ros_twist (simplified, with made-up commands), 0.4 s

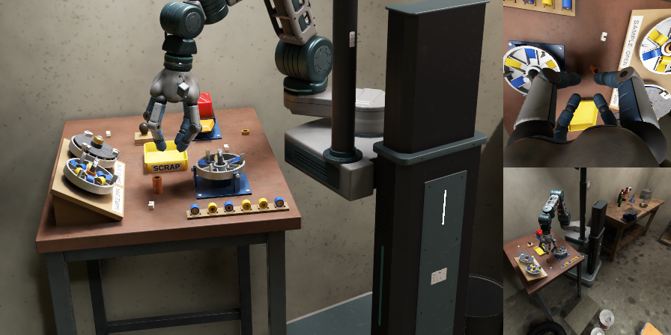R 77 520 112, -2 19 -98, 88 47 7, 39, tips 0 -28 157, 30 0 157, 0 30 157, -30 0 157. Base. Camera -1363 1110 714, 81 -44 -40, -49 -87 -3

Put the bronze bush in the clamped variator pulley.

twist: {linear: {x: -0.001, y: 0.081, z: -0.042}, angular: {x: -0.39, y: -0.08, z: 0.35}}
gripper: {position: 0.038}
thumb: {thumb_x: 0.000, thumb_y: -0.004, thumb_z: 0.000}
index: {index_x: 0.005, index_y: 0.000, index_z: 0.001}
middle: {middle_x: 0.000, middle_y: 0.005, middle_z: 0.001}
ring: {ring_x: -0.005, ring_y: 0.000, ring_z: 0.001}
cmd_vel: {linear: {x: 0.000, y: 0.000}, angular: {z: 0.000}}
